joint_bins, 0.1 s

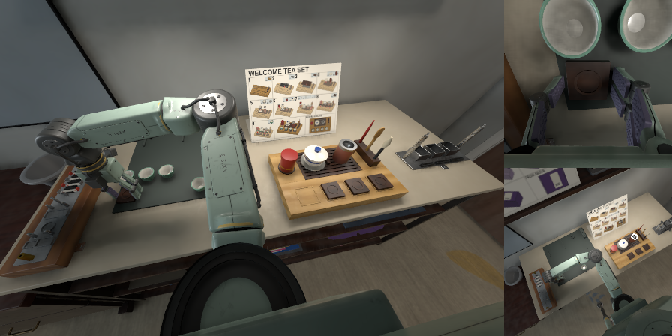R joints 6 104 -95 97 -77 84 94, 615 355 28, 0 0 -100, -8 -100 0, 67. Torso joints 604. Base. Head -11 50. Camera 232 -15 529, 63 -12 -77, -19 -98 0

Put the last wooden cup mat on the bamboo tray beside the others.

128 128 128 128 128 128 128 111 128 128 128 128 128 128
